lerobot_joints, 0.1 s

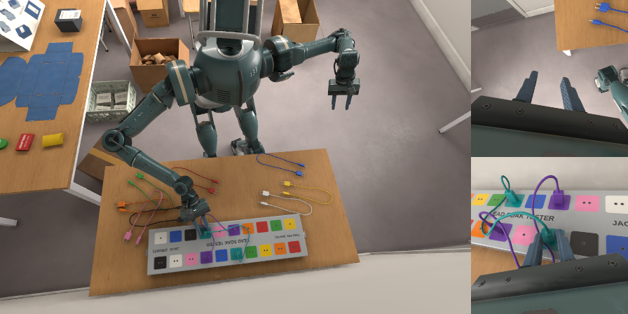R joints 56 67 -74 109 -152 42 60, 565 -310 70, 79 7 -61, 9 -100 0, 25. L joints 119 98 -88 136 -89 103 0, 315 398 256, 35 13 -93, -53 -79 -31, 42. Torso joints 305. Base. Camera 697 -267 1045, -37 18 -91, 36 93 4
{"right_j1.pos": 56.2, "right_j2.pos": 67.0, "right_j3.pos": -74.2, "right_j4.pos": 108.9, "right_j5.pos": -151.6, "right_j6.pos": 42.3, "right_j7.pos": 59.8, "right_grip.pos": 23, "left_j1.pos": 119.4, "left_j2.pos": 97.9, "left_j3.pos": -87.7, "left_j4.pos": 135.7, "left_j5.pos": -88.8, "left_j6.pos": 103.1, "left_j7.pos": 0.3, "left_grip.pos": 38, "t1.pos": 304.7, "forward.pos": 0.0, "left.pos": 0.0, "turn_left.pos": 0.0}

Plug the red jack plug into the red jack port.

{"right_j1.pos": 56.1, "right_j2.pos": 67.5, "right_j3.pos": -74.1, "right_j4.pos": 109.6, "right_j5.pos": -151.5, "right_j6.pos": 42.5, "right_j7.pos": 59.9, "right_grip.pos": 23, "left_j1.pos": 119.4, "left_j2.pos": 98.0, "left_j3.pos": -87.7, "left_j4.pos": 135.7, "left_j5.pos": -88.8, "left_j6.pos": 103.1, "left_j7.pos": 0.3, "left_grip.pos": 38, "t1.pos": 304.7, "forward.pos": 0.1, "left.pos": 0.0, "turn_left.pos": 0.0}
